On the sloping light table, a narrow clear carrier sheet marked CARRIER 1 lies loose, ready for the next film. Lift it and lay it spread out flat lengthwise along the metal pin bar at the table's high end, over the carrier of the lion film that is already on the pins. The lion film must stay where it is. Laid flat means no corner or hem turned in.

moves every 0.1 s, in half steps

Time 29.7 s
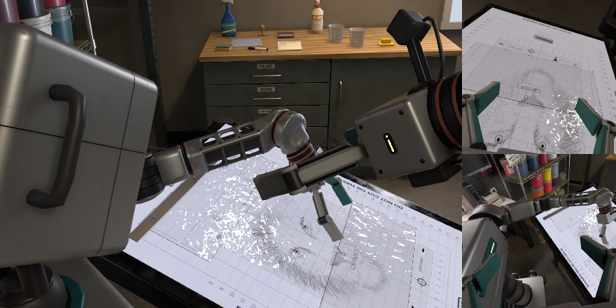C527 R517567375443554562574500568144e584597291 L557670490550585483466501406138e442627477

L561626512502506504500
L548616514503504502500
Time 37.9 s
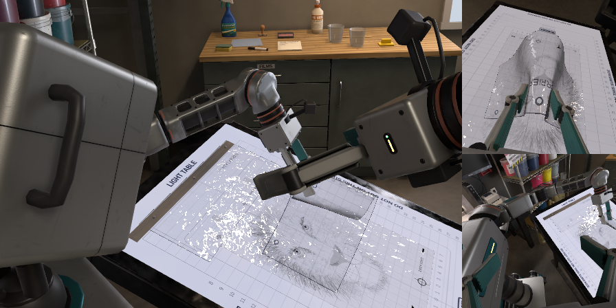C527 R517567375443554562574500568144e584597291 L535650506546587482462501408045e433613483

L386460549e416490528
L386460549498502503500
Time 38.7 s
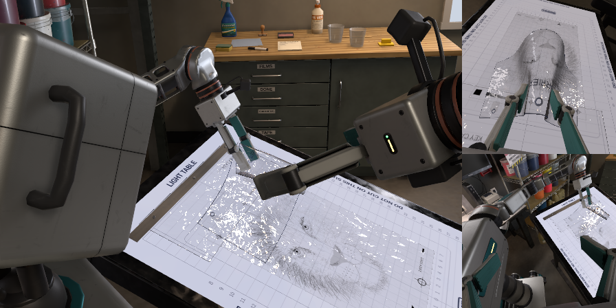C527 R517567375443554562574500568144e584597291 L499641522544588481459500409045e406609489

L413554537
L421570535
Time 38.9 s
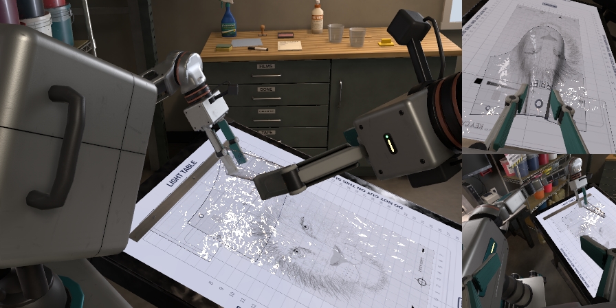C527 R517567375443554562574500568144e584597291 L492646525543588481459500409045e400611489

L432578528499502502500
L445572524
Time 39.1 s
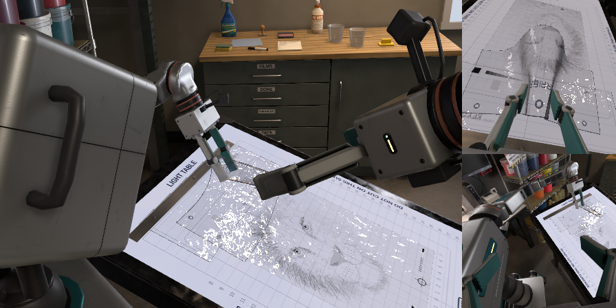C527 R517567375443554562574500568144e584597291 L486652527543588480459500409045e395614489

L461558518
L473540513
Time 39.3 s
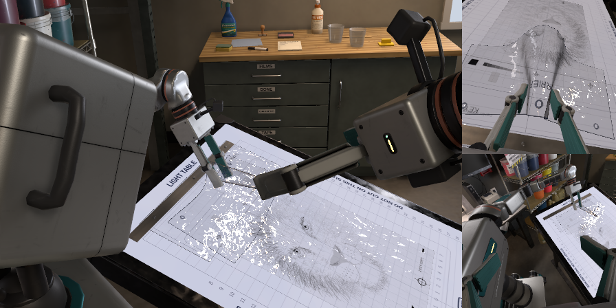C527 R517567375443554562574500568144e584597291 L483657529543588480458500409045e392616488

L484524507
hold
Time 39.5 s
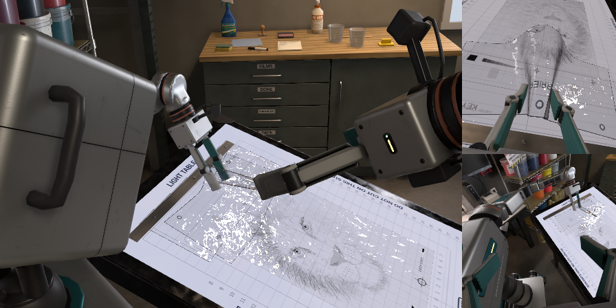C527 R517567375443554562574500568144e584597291 L482659529543588480458500409045e391617488

hold
hold
L500502500500500500540
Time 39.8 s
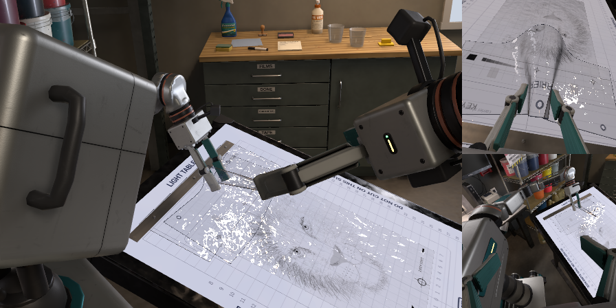C527 R517567375443554562574500568144e584597291 L482659529543588480458500409045e391617488

L500506500500500500540
L499510502500500500540
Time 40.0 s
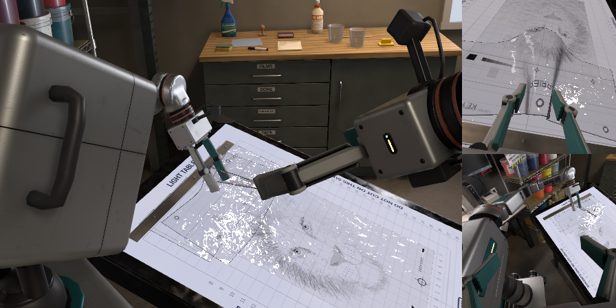C527 R517567375443554562574500568144e584597291 L482659529543588480458500409063e390617488

L499512502500500500540
L497514501500500500529
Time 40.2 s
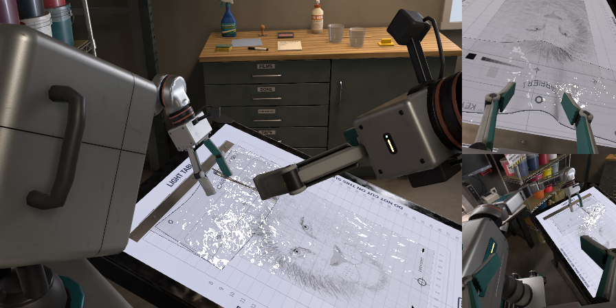C527 R517567375443554562574500568144e584597291 L481660529543588480458500409100e390617488

L498514499
L498516499
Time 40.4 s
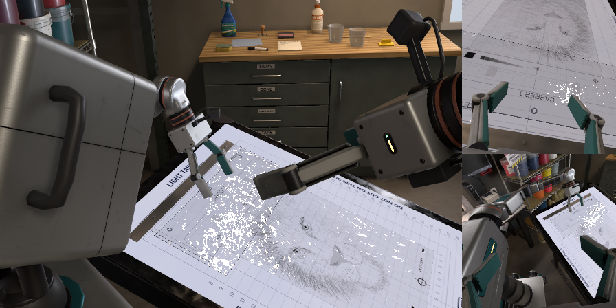C527 R517567375443554562574500568144e584597291 L481662529543588480458500409114e390618488

L500514500
L499516502
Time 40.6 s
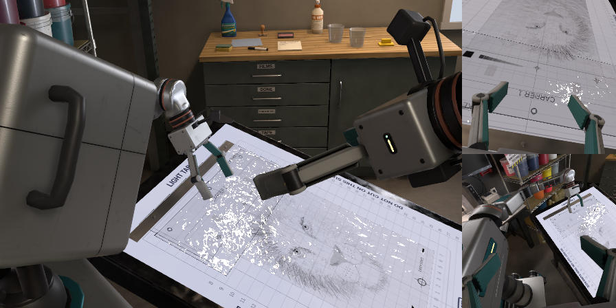C527 R517567375443554562574500568144e584597291 L481663529543588480458500409114e390618488

L499516502
L499516502
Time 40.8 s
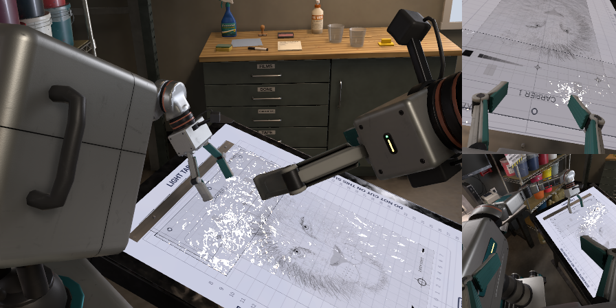C527 R517567375443554562574500568144e584597291 L481664529543588480458500409114e390619488

L499514502
L500514500
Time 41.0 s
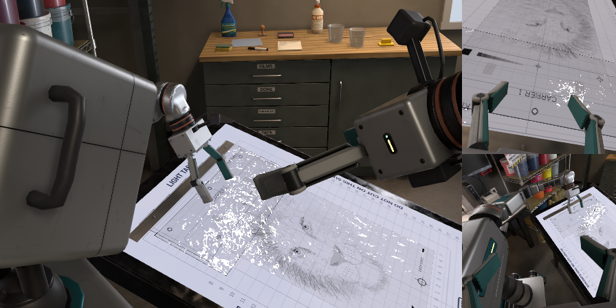C527 R517567375443554562574500568144e584597291 L481665529543588480458500409114e390619488

L500514500
L498514499
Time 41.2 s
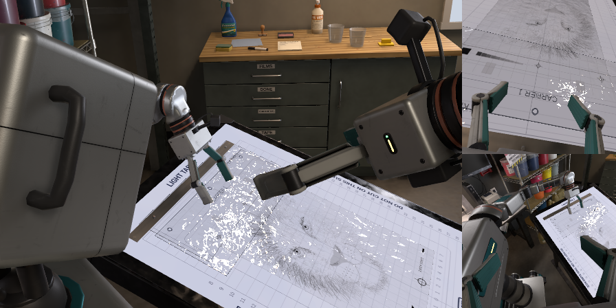C527 R517567375443554562574500568144e584597291 L481666529543588480458500409114e390620488

L500500500
hold
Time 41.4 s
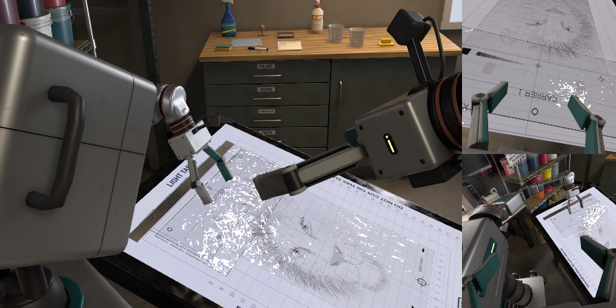C527 R517567375443554562574500568144e584597291 L481666529543588480458500409115e389620488

hold
hold
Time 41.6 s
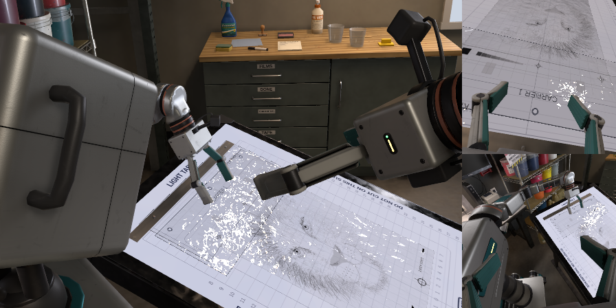C527 R517567375443554562574500568144e584597291 L481666529543588480458500409114e390620488

hold
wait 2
L494500501500498500500
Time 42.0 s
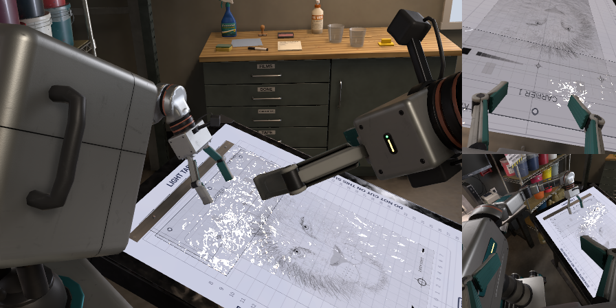C527 R517567375443554562574500568144e584597291 L481666529543588480458500409114e390620488

L491500504
L484498507
